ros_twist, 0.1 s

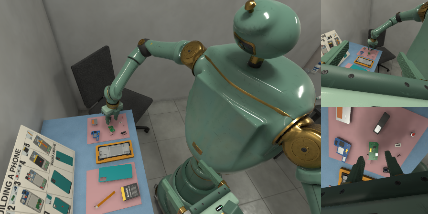R 367 -462 70, 13 -3 -99, -95 -29 -11, 46. L 346 128 455, 3 -99 -10, -99 -2 -10, 110. Base. Camera 542 258 898, -41 -58 -70, -86 50 9

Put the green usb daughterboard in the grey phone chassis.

right_twist: {linear: {x: 0.016, y: 0.005, z: -0.068}, angular: {x: 0.19, y: 0.13, z: -0.65}}
right_gripper: {position: 0.041}
left_twist: {linear: {x: 0.000, y: 0.000, z: 0.000}, angular: {x: 0.00, y: 0.00, z: 0.00}}
left_gripper: {position: 0.110}
cmd_vel: {linear: {x: 0.000, y: 0.000}, angular: {z: 0.00}}
